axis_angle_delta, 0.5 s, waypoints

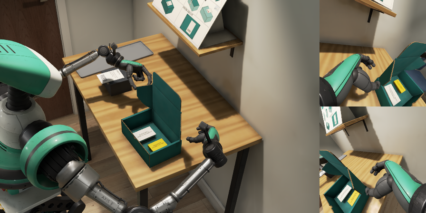R 570 -286 167, -7 82 -57, 100 8 -2, 48, tips 15 16 124, 24 78 126, 6 79 125, -9 40 65, -21 39 59. L 606 76 167, -22 -79 -57, -97 26 1, 48, tips 15 -15 124, 24 -79 126, 6 -78 125, -10 -40 66, -22 -39 59. Base. Camera -249 -992 1255, 50 56 -66, 75 -66 2

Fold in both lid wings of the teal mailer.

right position: -0.4 3.2 0.0; rotation: -0.02 -0.73 -0.68 2.3; thumb: 0.0 0.0 0.0; index: 0.0 0.0 0.0; middle: 0.0 0.0 0.0; ring: 0.0 0.0 -0.1; little: 0.1 -0.1 0.0
left position: -0.4 -2.9 0.0; rotation: -0.01 -0.72 -0.69 2.2; gripper: 4.8; thumb: 0.0 0.0 0.0; ring: 0.0 0.0 0.0; little: 0.0 0.0 0.0
base: 0.0 0.0 0.0
